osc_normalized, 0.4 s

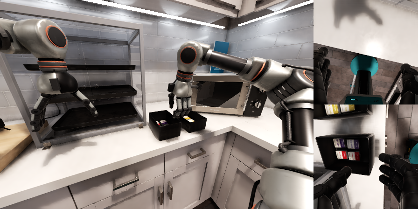R 454 -365 165, 27 -5 -96, -95 17 -28, 51, tips 0 -36 145, 23 32 147, 0 33 147, -23 32 147. L 558 23 189, 0 0 -100, 0 -100 0, 126, tips 0 76 145, 23 -74 147, 0 -74 147, -23 -74 147. Base. Camera 129 -51 346, 79 -52 -33, -55 -84 0

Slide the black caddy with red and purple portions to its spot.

[-0.139, -0.124, 0.276, 0.000, 0.000, 0.000, -0.11, 0.000, -0.002, 0.007, 0.000, 0.010, 0.001, 0.000, 0.012, 0.001, 0.000, 0.024, 0.001, 0.000, 0.000, 0.000, 0.000, 0.000, 0.000, -1.00, 0.000, 0.000, 0.000, 0.000, 0.000, 0.000, 0.000, 0.000, 0.000, 0.000, 0.000, 0.000, 0.000, 0.000, 0.000]
